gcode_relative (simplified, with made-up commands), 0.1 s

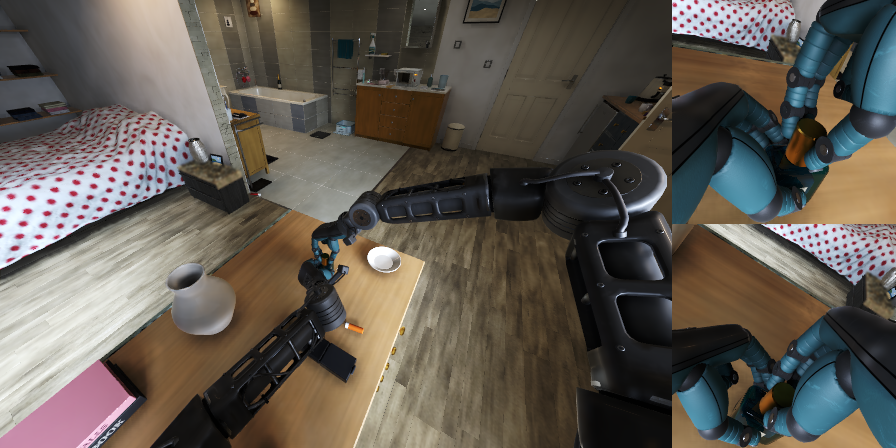R 604 -289 77, -4 9 -99, 92 39 0, 16, tips 15 27 125, 24 57 126, 7 58 125, -10 41 59. L 600 -285 31, 31 -70 -64, -92 -40 -2, 26, tips 15 -25 124, 24 -65 126, 6 -66 125, -10 -42 57. Base. Camera 228 -51 585, 61 -46 -65, -60 -80 0

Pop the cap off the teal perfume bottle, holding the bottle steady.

T1 G91 G1 X0.0 Y0.0 Z2.0 A0.0 B0.0 C0.0 S0.6
T2 G91 G1 X-0.1 Y-0.2 Z-1.2 A0.0 B0.0 C0.0 S10.9
